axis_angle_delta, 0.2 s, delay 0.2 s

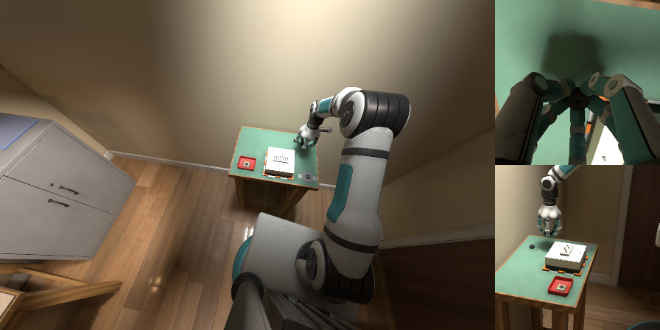R 665 82 78, 1 -1 -100, -78 62 -1, 20, tips 0 -17 146, 17 -5 147, 11 14 146, -11 15 146, -16 -6 146. Camera 7 208 834, 48 16 -86, 31 -95 0

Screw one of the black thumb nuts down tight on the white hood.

position: -9.3 4.7 1.7; rotation: 0.00 0.02 1.00 25.6; gripper: 0.5; thumb: 0.0 0.9 -0.5; index: -1.1 0.4 -0.6; middle: -0.7 -1.0 -0.7; ring: 0.7 -1.0 -0.7; little: 1.2 0.4 -0.7
